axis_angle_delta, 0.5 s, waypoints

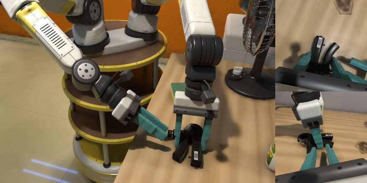R 747 -162 49, 64 57 -51, 75 -59 29, 30. L 798 -102 21, 20 -16 -97, -61 -79 0, 60. Camera 1169 -464 551, -72 38 -58, 46 89 1

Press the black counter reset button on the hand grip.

right position: 10.6 -2.1 -0.3; rotation: 0.23 0.97 -0.11 12.6
left position: 0.0 -0.1 0.0; rotation: 0.37 -0.90 -0.23 0.1; gripper: 5.0
